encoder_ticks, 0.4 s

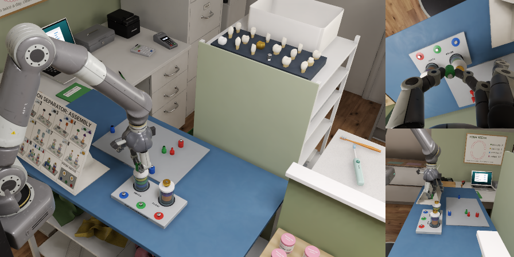R joints 25 19 -6 121 -7 48 -105, 448 -216 182, 1 3 -100, 53 85 3, 17, tips 0 -21 175, 30 107 171, 0 19 177, -30 103 173. Torso joints 871. Base. Camera -502 -842 1274, 71 31 -63, 44 -90 4
2329,2259,1979,3424,1967,2592,854,17,0,-21,175,30,107,171,0,19,177,-30,103,173,871,0,0,2048

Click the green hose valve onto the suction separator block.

2448,2315,2032,3471,1992,2477,556,2,0,6,162,30,107,171,0,-21,155,-30,101,174,871,0,0,2048
